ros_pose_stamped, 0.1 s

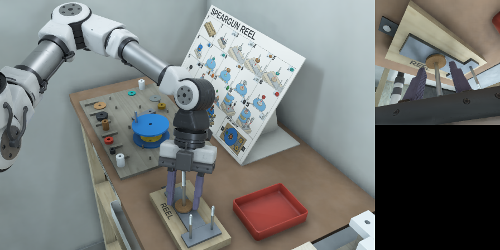R 532 -198 910, -35 -27 -90, 62 -78 0, 44. Base. Camera 191 -638 1503, 51 64 -58, 78 -62 0
pose: {position: {x: 0.5316, y: -0.1982, z: 0.9102}, orientation: {x: 0.919, y: 0.320, z: -0.216, w: 0.074}}
gripper: {position: 0.0439}
base: {forward: 0.0000, left: 0.0000, turn_left: 0.000}

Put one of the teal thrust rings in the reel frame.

pose: {position: {x: 0.5323, y: -0.1975, z: 0.9552}, orientation: {x: 0.920, y: 0.320, z: -0.215, w: 0.073}}
base: {forward: 0.0001, left: 0.0000, turn_left: 0.000}
